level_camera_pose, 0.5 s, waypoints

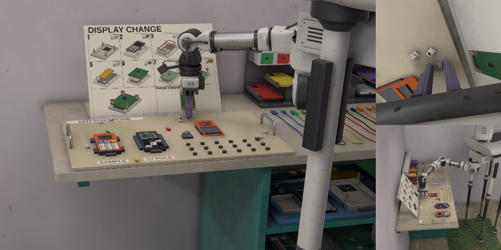R 22 603 1830, 0 100 0, -6 0 100, 21. Base. Camera 633, 1 33 94, 100 -3 0
R505651708500600500494500600021 B500500500

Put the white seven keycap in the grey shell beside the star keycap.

R505651708500600500494500600009
